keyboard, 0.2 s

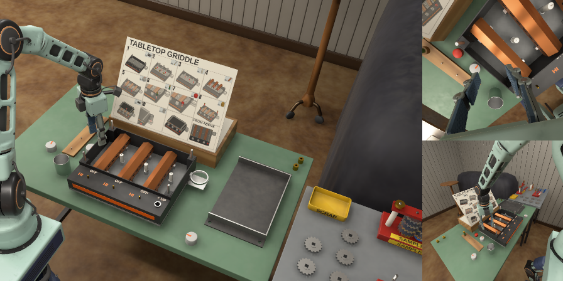R -302 1105 1130, 0 100 -1, 58 -1 -81, 58. Base. Camera 1241, 5 70 71, 100 -8 0

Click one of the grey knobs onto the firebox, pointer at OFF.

> a16 f1 w20 e16
